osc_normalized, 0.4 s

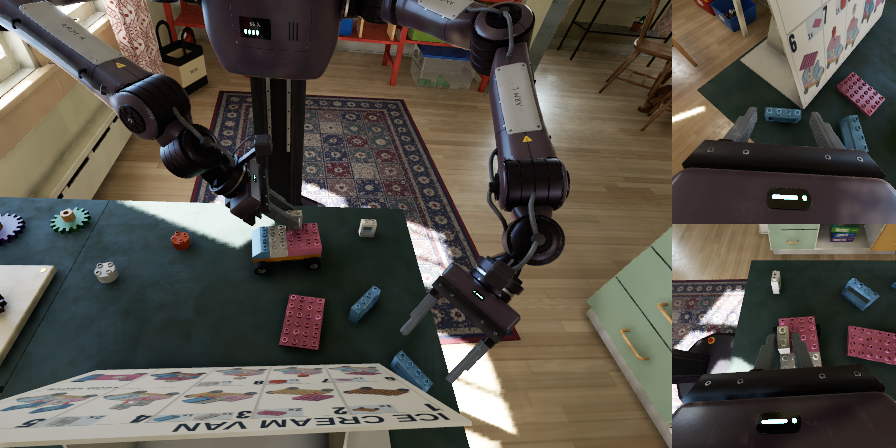R 474 49 84, -9 70 -71, 99 14 1, 23. L 733 261 76, 42 -57 -71, -81 -59 1, 76. Base. Camera 942 61 553, -69 12 -72, 6 99 10

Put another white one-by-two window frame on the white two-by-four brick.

[0.000, -0.013, 0.100, 0.006, 0.000, -0.007, 0.59, 0.000, 0.000, 0.000, 0.000, 0.000, 0.000, -0.39, 0.000, 0.000, 0.000]
